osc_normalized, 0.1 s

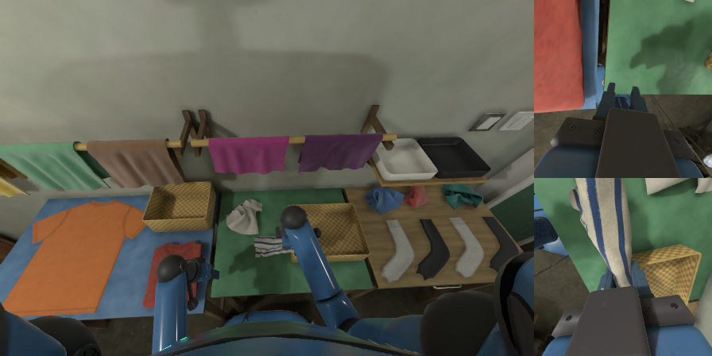R 400 -93 922, 9 1 -100, 100 -2 9, 30. L 302 187 882, 14 -26 -96, -4 -97 26, 29. Base. Head -3 52. Camera 106 -4 1684, 62 -3 -78, -5 -100 0

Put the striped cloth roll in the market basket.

[0.025, -0.075, 0.004, -0.012, -0.017, 0.000, 0.41, 0.000, 0.000, 0.000, 0.000, 0.000, 0.000, 0.39, 0.000, 0.000, 0.000, 0.000, 0.000]
